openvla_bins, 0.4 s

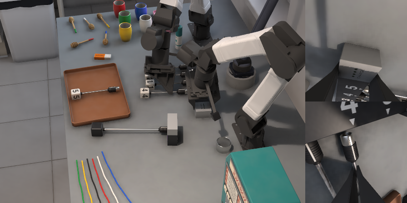R 61 -36 1714, -7 97 23, 7 23 -97, 5. L 160 15 1644, -1 42 91, -100 8 -4, 50. Camera 1115, -2 -75 -66

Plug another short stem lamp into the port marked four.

131 127 125 126 128 127 0 128 128 128 128 128 128 135
